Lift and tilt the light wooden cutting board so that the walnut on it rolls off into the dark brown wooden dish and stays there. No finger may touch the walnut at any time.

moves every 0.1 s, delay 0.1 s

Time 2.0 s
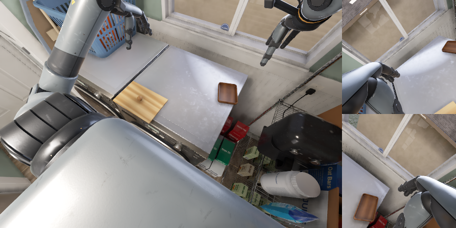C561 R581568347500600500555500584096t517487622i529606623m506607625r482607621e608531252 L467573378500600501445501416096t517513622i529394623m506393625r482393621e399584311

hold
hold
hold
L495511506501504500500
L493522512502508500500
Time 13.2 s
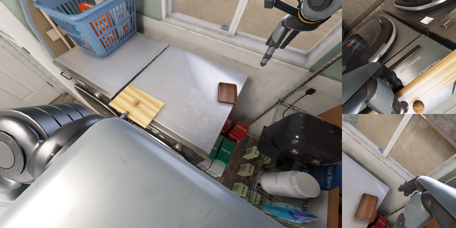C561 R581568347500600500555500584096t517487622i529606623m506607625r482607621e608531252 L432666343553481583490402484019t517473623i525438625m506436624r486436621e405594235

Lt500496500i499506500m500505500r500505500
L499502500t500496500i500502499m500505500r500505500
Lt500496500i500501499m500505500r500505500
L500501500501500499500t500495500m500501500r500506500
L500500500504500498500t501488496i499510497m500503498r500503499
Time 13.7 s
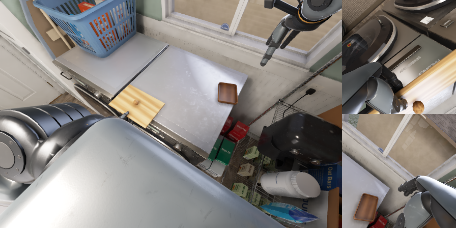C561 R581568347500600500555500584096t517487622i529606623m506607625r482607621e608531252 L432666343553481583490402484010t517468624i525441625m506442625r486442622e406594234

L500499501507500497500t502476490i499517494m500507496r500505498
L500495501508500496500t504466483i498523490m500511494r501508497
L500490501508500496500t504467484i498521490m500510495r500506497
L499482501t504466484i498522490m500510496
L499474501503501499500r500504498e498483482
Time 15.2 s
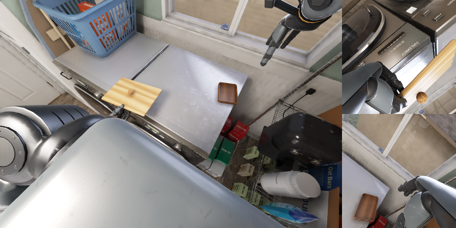C561 R581568347500600500555500584096t517487622i529606623m506607625r482607621e608531252 L432646343552469580485405473008t517467623i524442625m506443624r487447621e405587228

hold
L501501500
L507500501502501499500
L516499502502503499500
L526499504502507500500
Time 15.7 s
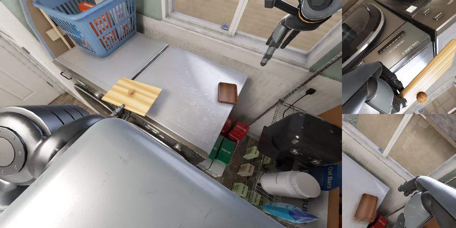C561 R581568347500600500555500584096t517487622i529606623m506607625r482607621e608531252 L433646343552468579484405472008t517467623i524442625m506443624r487447621e406588228

L533499505501510500500
L539500505501512499500
L543500505501514499500
L544500505501514500500
L544500506501514500500e490504522
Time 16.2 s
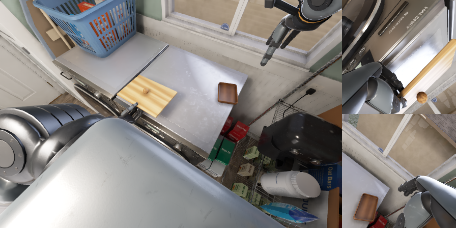C561 R581568347500600500555500584096t517487622i529606623m506607625r482607621e608531252 L453645345566468568479405475008t517467623i524442625m506443624r487447621e401590235

L544501506501513499500
L544501505501512499500
L545502505501512500500
L545501506501512500500
L544502506501511501500
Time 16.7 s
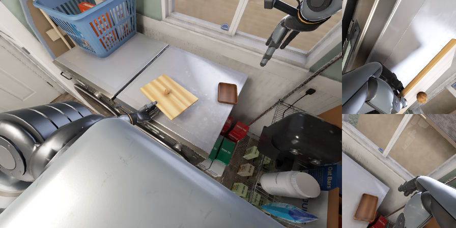C561 R581569347500600500555500584096t517487622i529606623m506607625r482607621e608531252 L482646348581468548474405481008t517467623i524442625m506443624r487447621e397596256

L544502506501511502500
L544502506501511503500
L544502506501511503500
L544503505502509504500
L544503506502507505500
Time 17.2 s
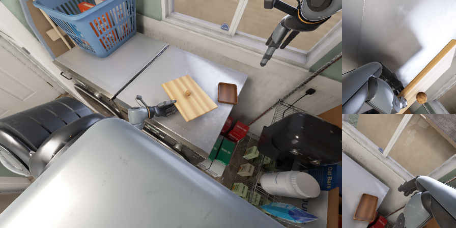C561 R581569347500600500555500584096t517487622i529606623m506607625r482607621e608531252 L505646350590472532475404485008t518467623i524442625m506443624r487447621e398600274

L544502505501505505500
L543503505501503505500
L539503504501502504500
L533504503501501502500
L523504502501500501500
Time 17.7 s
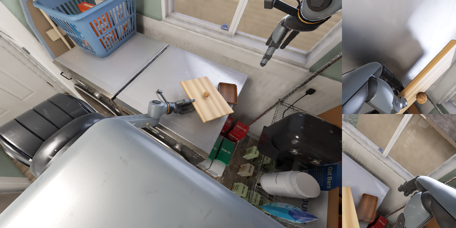C561 R581569347500600500555500584096t517487622i529606623m506607625r482607621e608531252 L530648353595481524484402485008t518467623i524442625m506443624r487447621e407603296

L516502501
L507501501
hold
L498500500
hold
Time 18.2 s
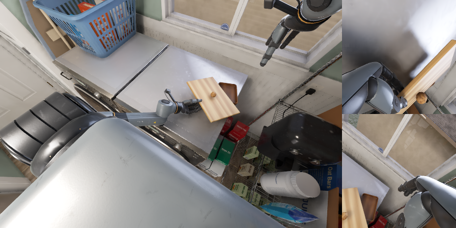C561 R580569347500600500555500584096t517487622i529606623m506607625r482607621e607531252 L538649354595482525486402485008t518467623i524442625m506443624r487447621e413604302

hold
hold
L499499500500500498500
hold
hold
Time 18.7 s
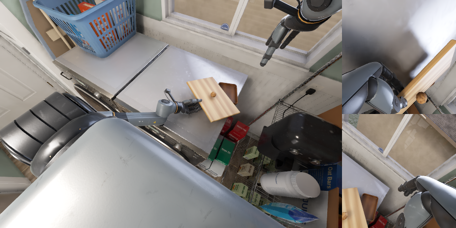C561 R581569347500600500555500584096t517487622i529606623m506607625r482607621e608531252 L538649354595482525485402486008t518467623i524442625m506443624r487447621e413604302

L498500500
hold
hold
L500498500499499503500e503489523
L502494501498498508500e504475544
L502489504497499510500e507466551
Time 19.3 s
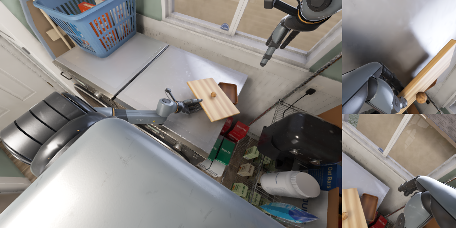C561 R581568347500600500555500584096t517487622i529606623m506607625r482607621e608531252 L539648354596487526490401487008t518467623i524442625m506443624r487447621e412602306

L501488504497500509500e510466544
L498498501500500501500e508494513
L496509498502500494500e505524481
L495512497503500492500e505531472
L496507499503500494500e506522479
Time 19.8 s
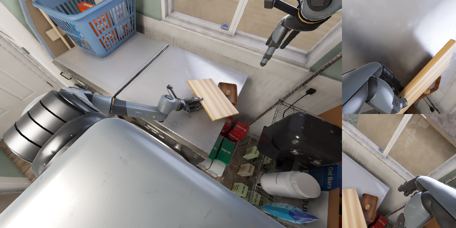C561 R581569347500600500555500584096t517487622i529606623m506607625r482607621e607531252 L539647354596493527495401490007t518467623i524442625m506443624r487447621e412593316

L497505499e506513490
Le506507498
Le506505501
Le506504501
L498500500e506504501
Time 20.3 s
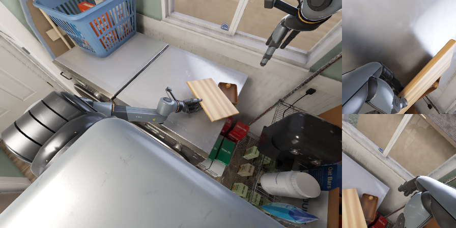C561 R581568347500600500555500584096t517487622i529606623m506607625r482607621e607531252 L538649354596490527493401488008t518467623i524442625m506443624r487447621e412598311

Le506504501
Le506504502
Le507504502
Le507504501
Le507504501
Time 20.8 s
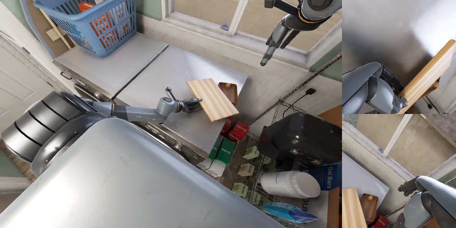C561 R581568347500600500555500584096t517487622i529606623m506607625r482607621e608531252 L538648354596490527493401488007t518467623i524442625m506443624r487447621e412598311

Lt503466483i498524489m500508496e507504501
L496500500e505504500
L485499499501499498500e496501494
L471498497501498498500e485499484
L459497495502496497500e478500469
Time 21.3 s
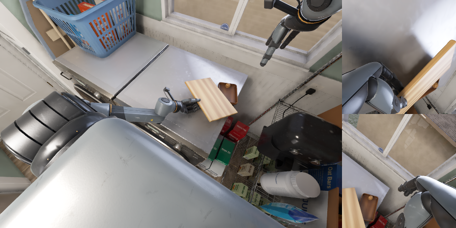C561 R580569347500600500555500584096t517487622i529606623m506607625r482607621e607531252 L534648353596489528493401488007t518467623i524442625m506443624r487447621e410598309

L451496494502494496500e475502455
L449497494503493496500e478504444
L449497494503491496500e484505437
L450497494503490495500e491503433
L450498495504490495500
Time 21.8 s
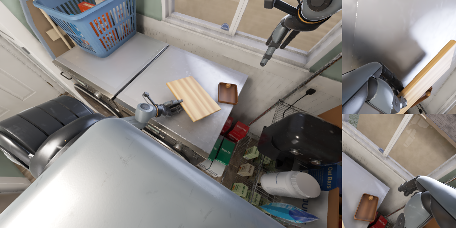C561 R581568347500600500555500584096t517487622i529606623m506607625r482607621e608531252 L508646350591485539491402484007t518466623i524442625m506443624r487447621e397596284

L449499495504490495500
L448499494504490495500
L448499494504489495500
L450500495504489495500
L450501495504488495500
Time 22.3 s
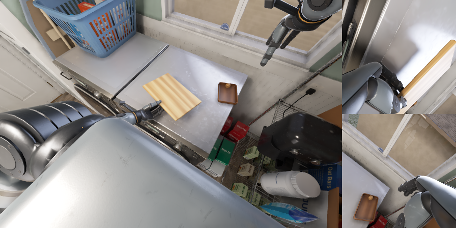C561 R581568347500600500555500584096t517487622i529606623m506607625r482607621e608531252 L479644348581478555489403477007t518466623i524442625m506443624r487447621e397594250

L450503494505487495500
L451504493505487495500
L451505492505487495500e531497464
L452508492504490496500
L452513493502494497500
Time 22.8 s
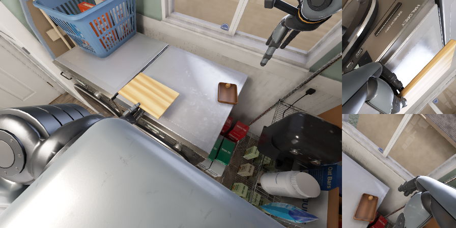C561 R581568347500600500555500584096t517487622i529606623m506607625r482607621e607531252 L451645344564469570489406468007t517466623i524442625m506443624r487447621e409593230

L456523493
L464533494
L479536497
L493532499
L500522499498501500500
